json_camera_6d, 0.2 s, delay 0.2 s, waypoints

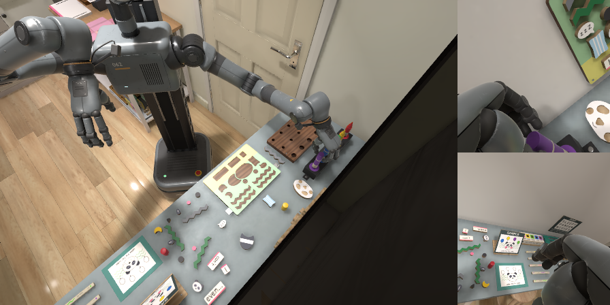R -330 -77 653, 3 53 85, 8 85 -53, 96, tips 17 -13 122, 29 106 123, 6 107 125, -18 107 121. L 367 9 947, 2 53 85, -67 -62 40, 27, tips 16 -24 123, 25 -68 125, 6 -68 124, -13 -42 58. Base. Camera 967, -3 -53 -85
{"right": {"position": [-0.330, -0.077, 0.653], "rotation": [0.996, -0.085, 0.021, 0.083, 0.846, -0.526], "gripper": 0.096, "thumb": [0.017, -0.013, 0.122], "index": [0.029, 0.106, 0.123], "middle": [0.006, 0.107, 0.125], "ring": [-0.018, 0.107, 0.121]}, "left": {"position": [0.367, 0.009, 0.947], "rotation": [-0.741, 0.579, -0.340, -0.671, -0.621, 0.405], "gripper": 0.027, "thumb": [0.016, -0.024, 0.123], "index": [0.025, -0.068, 0.125], "middle": [0.006, -0.068, 0.124], "ring": [-0.013, -0.042, 0.058]}, "base": [0.000, 0.000, 0.000]}

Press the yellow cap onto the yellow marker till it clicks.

{"right": {"position": [-0.331, -0.077, 0.653], "rotation": [0.996, -0.085, 0.021, 0.083, 0.846, -0.526], "gripper": 0.096, "thumb": [0.017, -0.013, 0.122], "index": [0.029, 0.106, 0.124], "middle": [0.006, 0.107, 0.125], "ring": [-0.018, 0.107, 0.121]}, "left": {"position": [0.365, -0.004, 0.924], "rotation": [-0.741, 0.581, -0.338, -0.671, -0.620, 0.406], "gripper": 0.032, "thumb": [0.017, -0.023, 0.124], "index": [0.026, -0.070, 0.125], "middle": [0.006, -0.070, 0.124], "ring": [-0.013, -0.040, 0.066]}, "base": [0.000, 0.000, 0.000]}
